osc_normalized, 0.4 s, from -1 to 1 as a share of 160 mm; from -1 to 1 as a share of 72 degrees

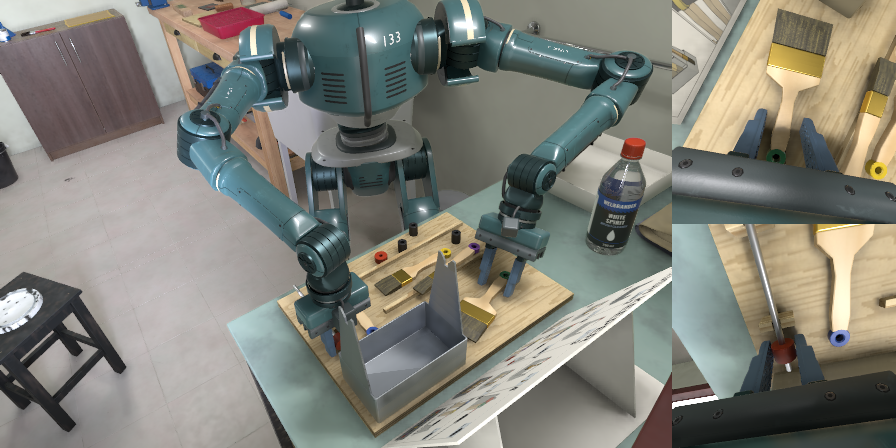R 571 -105 801, 0 -1 -100, -50 87 -1, 27. L 473 189 797, 30 -30 -91, -71 -71 0, 40. Base. Camera 1069 -49 1433, -79 -5 -61, 4 99 -13

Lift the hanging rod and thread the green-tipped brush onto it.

[0.000, 0.000, 0.000, 0.000, 0.000, 0.000, 1.00, 0.000, 0.000, 0.000, 0.000, 0.000, 0.000, 0.99, 0.000, 0.000, 0.000]
